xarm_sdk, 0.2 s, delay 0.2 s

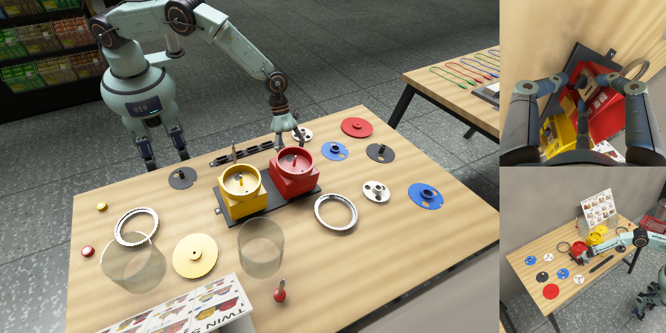R 585 455 66, 50 1 -86, 86 0 50, 47, tips 0 -34 147, 26 16 146, -26 15 146. Base. Camera 1110 97 718, -61 23 -76, 39 92 -3
arm.set_servo_cartesian([585.4, 454.5, 66.3, 149.8, -0.2, 90.3])
arm.set_gripper_position(281)
arm.move_thumb(0.0, -33.8, 146.8)
arm.move_index(26.3, 15.6, 145.6)
arm.move_middle(-26.1, 15.2, 146.0)
base.move(0.0, 0.0, 0.0)

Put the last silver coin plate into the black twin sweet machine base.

arm.set_servo_cartesian([589.0, 454.4, 64.9, 149.8, -0.3, 90.5])
arm.set_gripper_position(391)
arm.move_thumb(0.0, -36.0, 146.8)
arm.move_index(32.3, 27.2, 146.9)
arm.move_middle(-32.8, 29.8, 147.1)
base.move(0.1, 0.0, 0.0)
